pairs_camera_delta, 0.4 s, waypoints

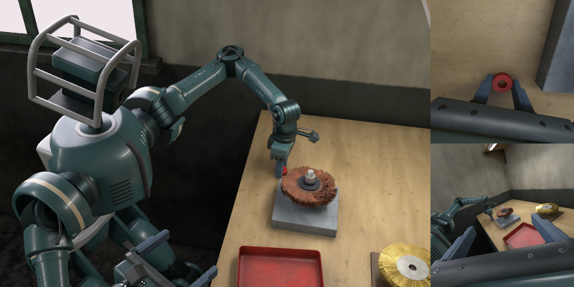R -52 200 851, 66 -41 63, 75 44 -50, 110. L 200 79 1439, 1 80 60, -38 56 -73, 38. Base. Camera 1800, -2 -80 -60

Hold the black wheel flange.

R: position x=+0 y=+0 z=+0 | L: position x=+0 y=-3 z=-2 rotation rx=+0.1 ry=-0.1 rz=+0.0 grip=+13 | base forward=+0 left=+0 turn_left=+0.0
